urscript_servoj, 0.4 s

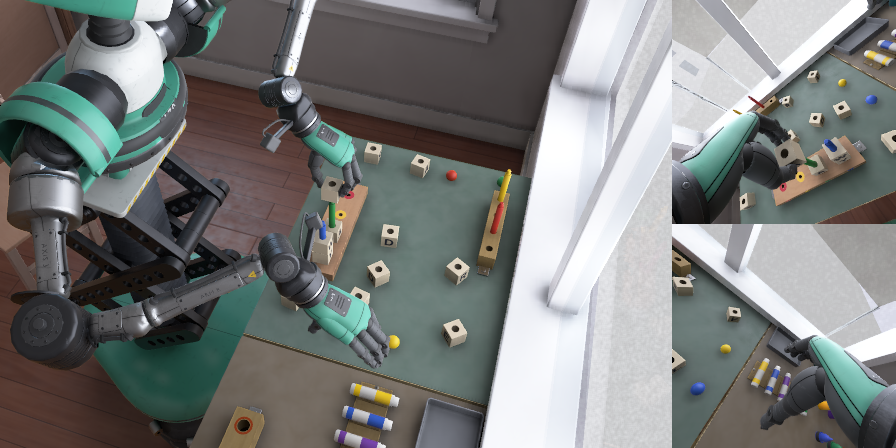R joints 61 61 -50 109 51 -73 41, 563 -268 175, 0 -1 -100, 100 0 0, 96, tips 15 -12 123, 21 106 124, 4 106 125, -13 107 122, -28 104 102. L joints 129 31 -122 128 62 -67 105, 436 42 180, 0 0 -100, -100 0 0, 29, tips 15 -24 124, 24 -68 125, 6 -68 126, -10 -43 56, -22 -42 51. Torso joints 223. Base. Camera 708 -805 1157, -19 60 -78, 95 31 1
servoj([1.0635, 1.0689, -0.8751, 1.8970, 0.8917, -1.2663, 0.7164]) # right
rq_move(0) # right
set_thumb([0.015, -0.012, 0.123]) # right
set_index([0.021, 0.106, 0.124]) # right
set_middle([0.004, 0.106, 0.125]) # right
set_ring([-0.013, 0.107, 0.122]) # right
set_little([-0.028, 0.104, 0.102]) # right
servoj([2.2452, 0.5390, -2.1269, 2.2404, 1.0745, -1.1752, 1.8327]) # left
rq_move(177) # left
set_thumb([0.015, -0.024, 0.124]) # left
set_index([0.024, -0.068, 0.125]) # left
set_middle([0.006, -0.068, 0.126]) # left
set_ring([-0.010, -0.043, 0.056]) # left
set_little([-0.022, -0.042, 0.051]) # left
set_torso([0.223])
set_base([0.000, 0.000, 0.0000])

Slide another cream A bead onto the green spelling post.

servoj([1.0634, 1.0688, -0.8750, 1.8979, 0.8915, -1.2668, 0.7169]) # right
servoj([2.1890, 0.5178, -2.1535, 2.2225, 1.0159, -1.1678, 1.8626]) # left
rq_move(216) # left
set_thumb([0.016, -0.038, 0.121]) # left
set_index([0.023, -0.060, 0.123]) # left
set_middle([0.006, -0.060, 0.123]) # left
set_ring([-0.011, -0.043, 0.056]) # left
set_little([-0.021, -0.041, 0.051]) # left
set_base([0.000, 0.000, 0.0003])
